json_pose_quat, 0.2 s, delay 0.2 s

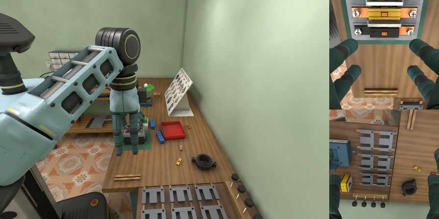R 400 -299 326, 0 0 -100, 18 98 0, 112, tips 19 -66 131, 19 66 131, -19 66 132, -19 -66 131. L 448 14 137, 0 0 -100, 96 -27 0, 58, tips 19 36 131, 19 -38 131, -19 -38 131, -19 39 131. Base. Camera 375 -644 582, 31 82 -48, 94 -34 3
{"right": {"position": [0.400, -0.299, 0.326], "rotation": [0.000, 0.091, 0.996, 0.000], "gripper": 0.112, "thumb": [0.019, -0.066, 0.131], "index": [0.019, 0.066, 0.131], "middle": [-0.019, 0.066, 0.132], "ring": [-0.019, -0.066, 0.131]}, "left": {"position": [0.448, 0.014, 0.137], "rotation": [0.001, 0.796, 0.606, 0.001], "gripper": 0.058, "thumb": [0.019, 0.036, 0.131], "index": [0.019, -0.038, 0.131], "middle": [-0.019, -0.038, 0.131], "ring": [-0.019, 0.039, 0.131]}, "base": [0.000, 0.000, 0.000]}

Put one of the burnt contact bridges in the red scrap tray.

{"right": {"thumb": [0.019, -0.066, 0.132], "ring": [-0.019, -0.065, 0.131]}, "left": {"gripper": 0.027, "thumb": [0.019, 0.020, 0.129], "index": [0.019, -0.015, 0.128], "middle": [-0.019, -0.015, 0.128], "ring": [-0.019, 0.016, 0.128]}}
